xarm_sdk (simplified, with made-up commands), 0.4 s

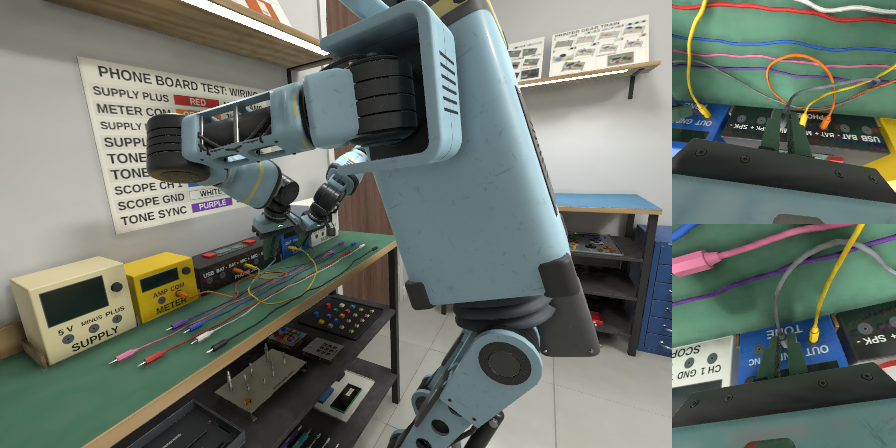R 544 -158 847, 61 0 -79, 0 100 -1, 11. L 495 44 880, 43 -9 -90, 19 98 0, 11. Base. Camera -157 659 1143, 54 -81 -22, -84 -54 -6
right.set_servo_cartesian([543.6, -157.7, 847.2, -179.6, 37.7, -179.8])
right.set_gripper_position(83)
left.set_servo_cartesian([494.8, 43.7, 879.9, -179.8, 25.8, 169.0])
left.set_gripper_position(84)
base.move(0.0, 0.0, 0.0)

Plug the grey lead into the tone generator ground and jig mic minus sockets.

right.set_servo_cartesian([557.4, -157.6, 848.2, -179.8, 39.5, -179.9])
right.set_gripper_position(0)
left.set_servo_cartesian([519.1, 36.5, 855.4, -179.8, 25.8, 180.2])
left.set_gripper_position(0)
